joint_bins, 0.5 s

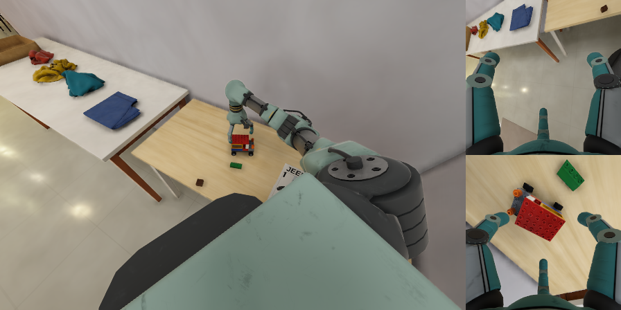R joints 46 38 -36 73 93 -127 7, 538 -390 150, -5 -6 -100, 60 80 -7, 120, tips 0 -68 146, 59 34 147, -59 34 147. L joints -31 67 74 122 -109 106 -143, 346 465 495, 66 -35 -66, -56 -82 -12, 142, tips 0 82 147, 71 -41 147, -71 -41 147. Torso joints 472. Base. Head -35 55. Camera 84 -40 757, 47 -33 -82, -57 -82 0

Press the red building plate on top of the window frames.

130 125 125 123 125 126 128 153 128 136 128 116 120 128 140 121 128 128 128 128 128 128 128 128 255 128 128 128 128 128 128 128 128 128 128 128 128 128 128 128
